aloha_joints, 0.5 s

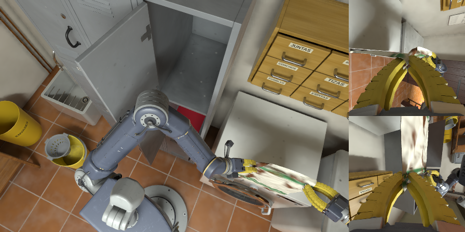R joints 72 77 -63 75 -58 101 75, 554 -501 1214, 22 92 -34, -96 26 8, 0. L joints 141 -13 -123 116 39 -42 -126, 480 -280 1225, 57 -66 -50, 27 -42 87, 0. Camera 131 -128 2229, 31 25 -92, 60 -80 -1
[2.469, -0.230, -2.152, 2.027, 0.673, -0.736, -2.201, 0.00, 1.261, 1.349, -1.102, 1.308, -1.020, 1.761, 1.307, 0.00]

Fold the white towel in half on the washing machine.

[2.453, -0.232, -2.157, 2.026, 0.664, -0.748, -2.195, 0.00, 1.251, 1.344, -1.104, 1.303, -1.018, 1.756, 1.298, 0.00]
